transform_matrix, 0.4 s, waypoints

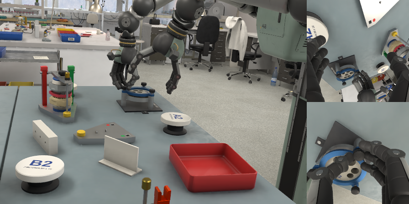R 660 -32 945, 0 0 -100, 76 -65 1, 16, tips 0 -16 144, 23 11 145, 0 18 147, -23 11 145. L 598 230 1034, 36 -22 -91, 93 1 36, 109, tips 0 64 145, 23 -63 146, 0 -63 146, -23 -63 146. Base. Camera 737 1217 1241, -14 -95 -27, -99 13 8
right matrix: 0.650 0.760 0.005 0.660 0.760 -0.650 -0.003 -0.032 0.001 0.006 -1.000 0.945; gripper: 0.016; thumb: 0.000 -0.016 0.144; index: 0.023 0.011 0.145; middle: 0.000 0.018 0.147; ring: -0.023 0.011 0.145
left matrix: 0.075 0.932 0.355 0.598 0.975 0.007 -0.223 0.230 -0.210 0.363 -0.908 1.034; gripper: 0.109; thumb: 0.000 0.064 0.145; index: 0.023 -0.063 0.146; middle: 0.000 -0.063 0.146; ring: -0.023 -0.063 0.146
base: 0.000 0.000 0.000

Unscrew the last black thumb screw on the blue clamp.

right matrix: 0.615 0.788 0.007 0.660 0.788 -0.615 0.005 -0.032 0.008 0.002 -1.000 0.944; gripper: 0.002; thumb: 0.000 -0.009 0.142; middle: 0.000 0.009 0.144
left matrix: 0.074 0.932 0.355 0.598 0.975 0.007 -0.223 0.230 -0.210 0.363 -0.908 1.034; thumb: 0.000 0.065 0.145
